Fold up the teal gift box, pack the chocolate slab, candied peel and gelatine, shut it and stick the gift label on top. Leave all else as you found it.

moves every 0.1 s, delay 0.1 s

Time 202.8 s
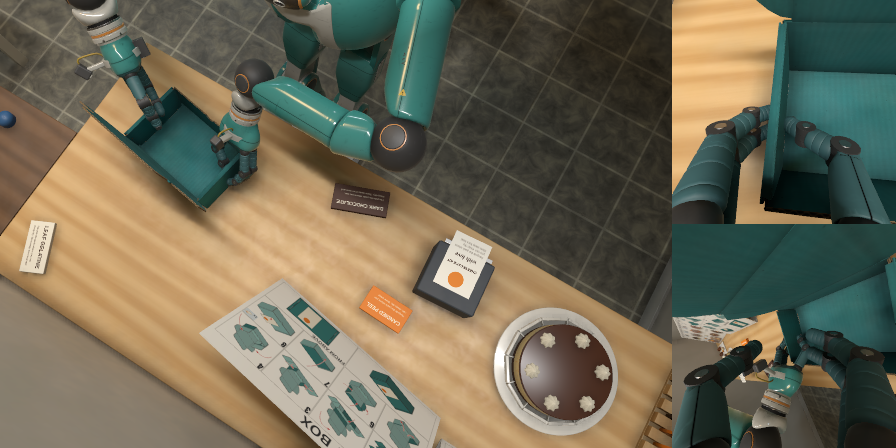C578 R414732353528571435466571562048t500467645i512532646m488532646e366712455 L443772338467579449423509564005t500507641i512484648m488485647e525710330

R502501498
R513508486 L500502500503500504500
R525515473499499500500 L501503499506500507500
R531518467499498500500 L502503498505500505500t500495498i500505498m500506498
R531518467499498500500 Lt500494497
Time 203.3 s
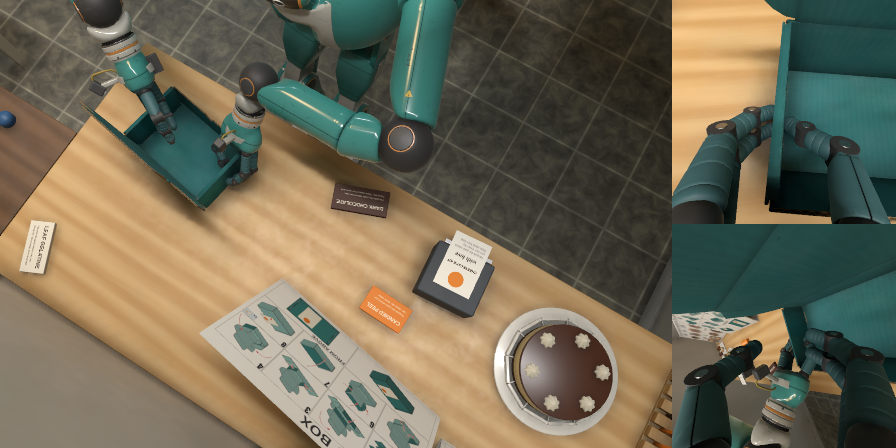C578 R422738344529570435465571561048t500467645i512532646m488532646e371716445 L443772338462580453423501564005t500507642i512486647m488485647e529711329

R530518468 Li500505499
R530519469499499500500 Li500504499
R532521470
R530522473
R518513484
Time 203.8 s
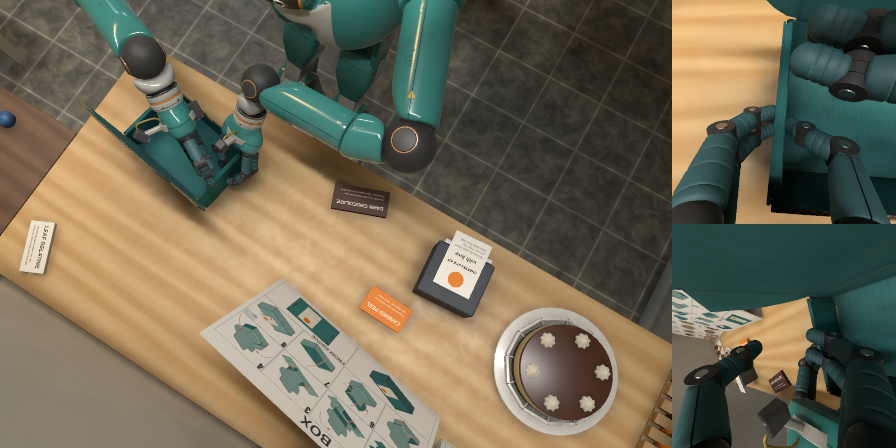C578 R439749327530570435464572560048t500467645i512532646m488532646e384722427 L443772338461580453423500564005t500507642i512485647m488485647e529711329

hold
R500500500
hold
R500502500
R497509502
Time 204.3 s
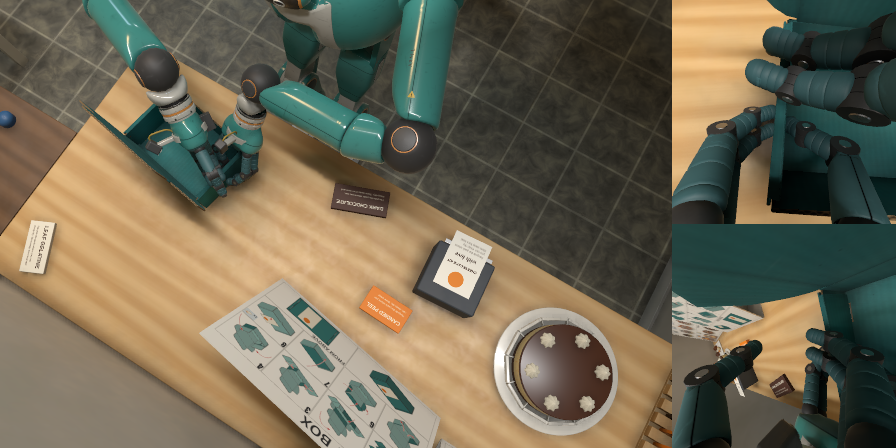C578 R440750326530569435464572559048t500467645i512532646m488532646e385723426 L443772338461580453423500564005t500507642i512485647m488485647e529711329

R495516503 L500504499
R496515503
R497515501
R498516500i500505501m500506502 L501505499
R497516500i500508502m500510503
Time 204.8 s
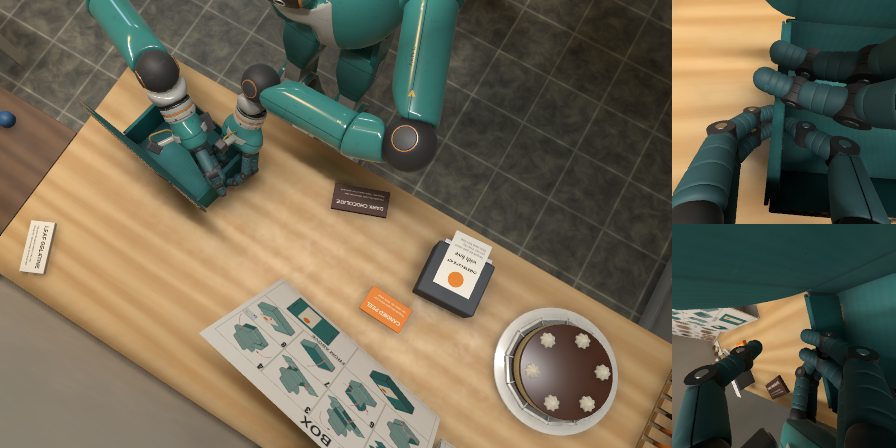C578 R439754327531569434464572559039t500467645i512524645m488522644e384725428 L443772338461579453423500564005t500507641i512485648m488485647e529711329

R497516500i500511502m500513503 L500504500
R497517499i500514503m500517504
R497518499i500516503m500520504
R496520499i500518503m500522504
Ri500521503m500525504
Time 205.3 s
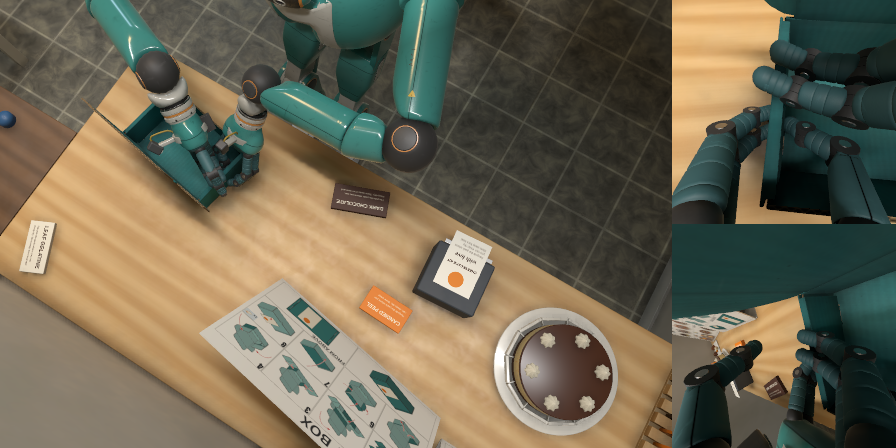C578 R439755327531569434464572559037t500467645i512522645m488520644e384726429 L443773338462579453423500564005t500507641i512485648m488485647e529711329

Ri500523503m500527504
Ri500525503m500530504
Ri500527503m500532503
R497519499i500528503m500534503 Lt500495498i500504499m500505499
R497515499i500530502m500535502 Lt500498500i500501500m500502500
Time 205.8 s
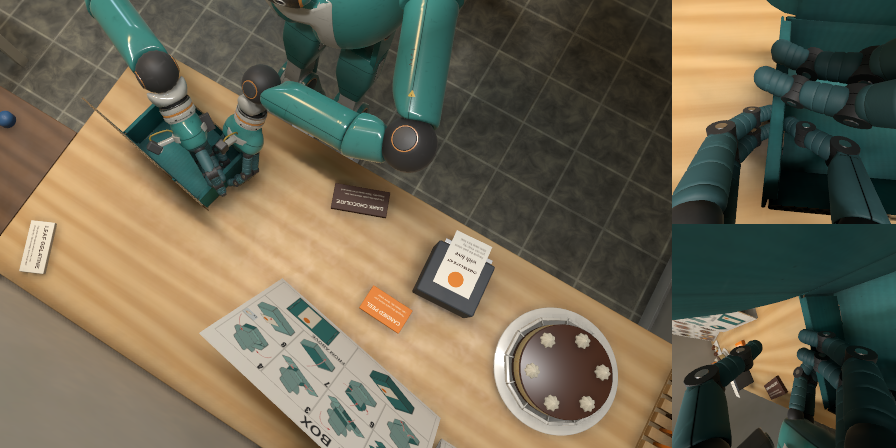C578 R439754327531569434464572559040t500467645i512524645m488523645e384726429 L443773338462579453423500564005t500507642i512485648m488485647e529711329

R498510499i500530502m500536502 Lt500501500i500499500m500499500
R499506499i500530502m500536501 Lt500502500i500498500m500498500
R499500501t500497500i500531500m500536499 Lt500503500i500496500m500497500
R495485506t500494500i500532498m500537496 Lt500504500i500495500m500495500
R490471513502500502500m500532495 Lt500509501i500495499m500495499
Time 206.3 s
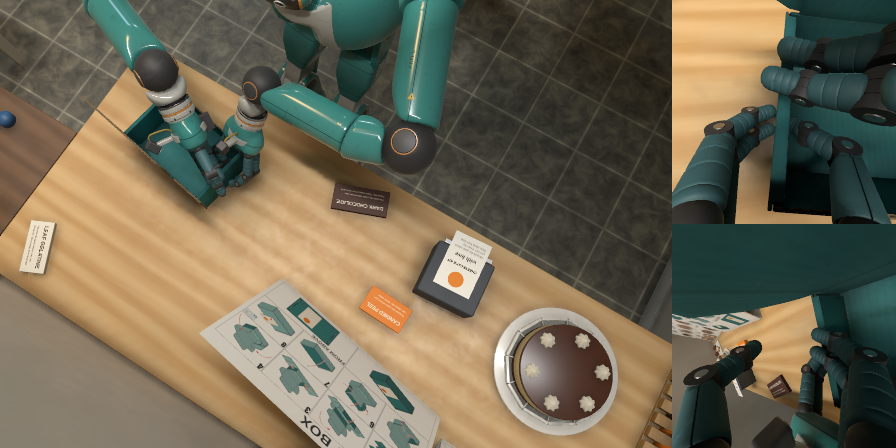C578 R439749327530570435464572560067t500465645i512549647m488547648e383723428 L443773338462580454423500564013t500512643i512482648m488482648e529712329

R481473524504498505500i500506499 Lt500511502m500497499
R473483534506496507500i500483501m500487501 L500497500
R468493540508496508500i500478501m500475502 L503481503t500505502
R468494541509496509500i500482500m500474502 L505461506t500506501i500496500m500495500
R468494541509496509500m500484501 L511455505502499499500t500513501i500487500m500487500
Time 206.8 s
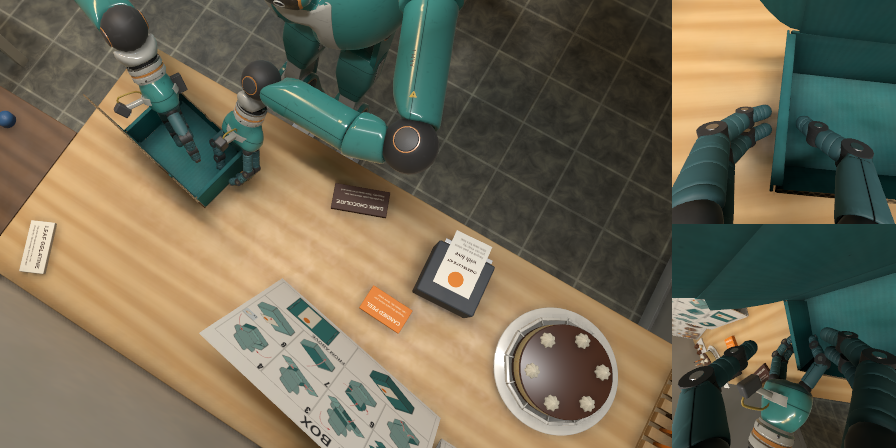C578 R425740346523580445452559565066t500461645i512542647m488546646e373712439 L444764339461579453423500564028t500523645i512478647m488478647e530706328

R468495541509496508500i500496500m500492500 L518461502504497498500t500521501i500480500m500479500
R468495541509496508500 L530474495507493496500t500526500i500474500m500475500
R468495540509495509500 L542486489511490495500t500527500i500472500m500472500e537480500
R468496540509495509500 L548492485513489494500t500529499i500472499m500472499e545481502
R468498541508496509500 L549494485513490494500t500526499i500476499m500476499e545484505
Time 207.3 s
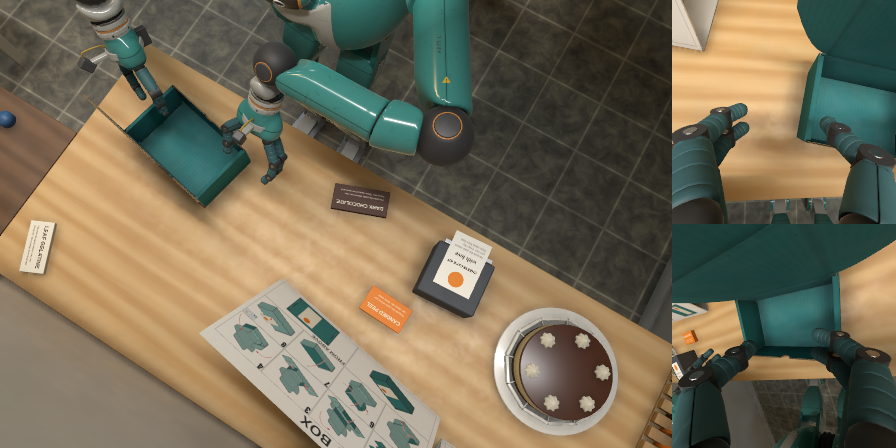C578 R408737369513590459439540568060t500461645i512538646m488538646e365702455 L462750335473588461415497553098t500558646i512443647m488443647e546694328

R467503541508496508500 L548499487512490494500t500521497i500478496m500478496e544488508
R467505540509496508500 L548502488511490494500i500485496m500485496e543489511
R467506539509497509500 L549504488511490494500t500508497i500491497
R468509540509496509500 L550507488512490494500t500505498
R468508539508496508500 L549507487512490495500
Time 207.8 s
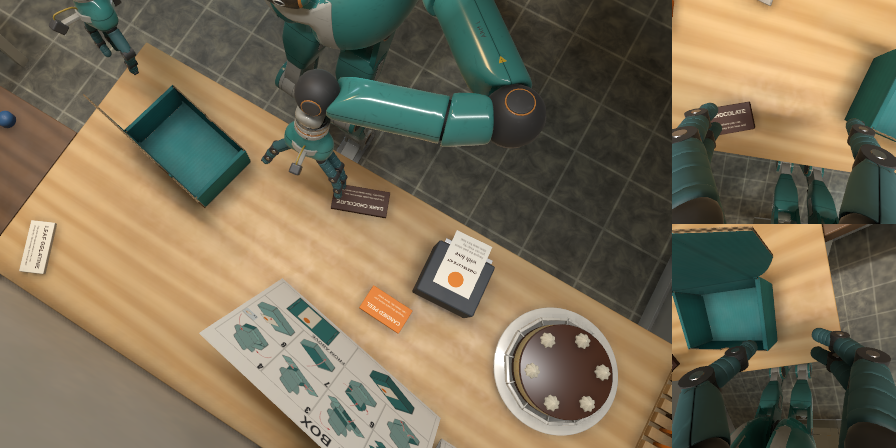C578 R390739392501597474429519568060t500461645i512538646m488538646e362695475 L489751329489597478406497535126t500581642i512421643m488421643e570688334

R468507540508496508500 L549506487511490495500t500501500m500499500
R468507540508497508500 L549506488511490494500t500499500
R470507537507497508500 L546506489511491494500t500499500
R481505522505498505500 L529505493507494497500
R494502507
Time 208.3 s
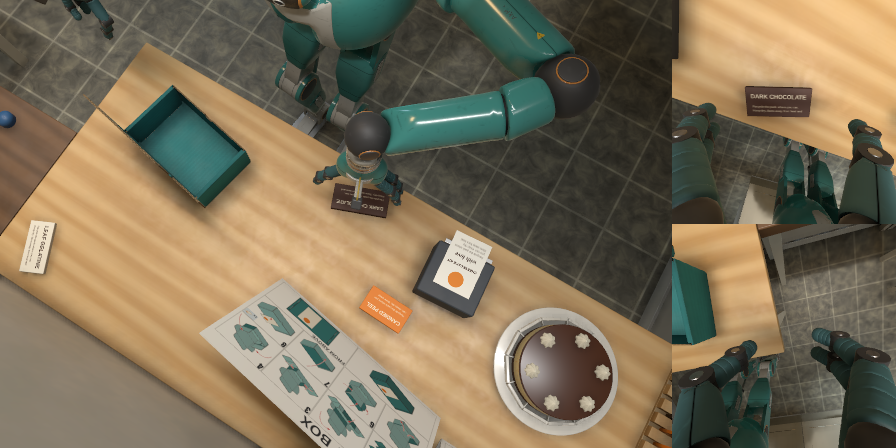C578 R375742411489598486424501565060t500461645i512538646m488538646e364689491 L513754323499600495402500519126t500581642i512420643m488420643e585683342

R499501500
L499500500
hold
hold
L500500501
